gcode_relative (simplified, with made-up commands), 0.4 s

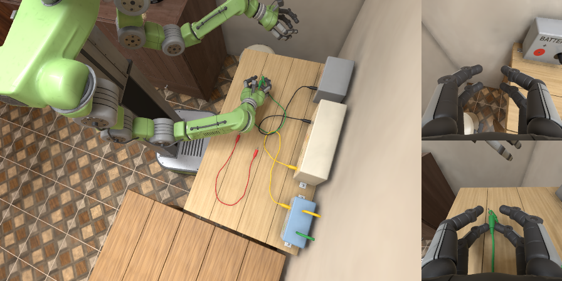R 495 104 908, 16 87 -48, 98 -18 0, 27, tips 18 -21 147, 18 21 147, -18 12 145, -18 -12 145. L 604 331 957, 82 -1 -57, -1 -100 0, 32, tips 18 23 146, 18 -24 146, -18 -24 147, -18 24 147. Base. Camera 558 -413 1847, -23 25 -94, 97 16 -20

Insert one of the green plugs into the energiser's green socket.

T1 G91 G1 X25.9 Y-66.1 Z12.1 A0.1 B0.2 C-24.7 S26.9
T2 G91 G1 X-0.3 Y-0.3 Z0.3
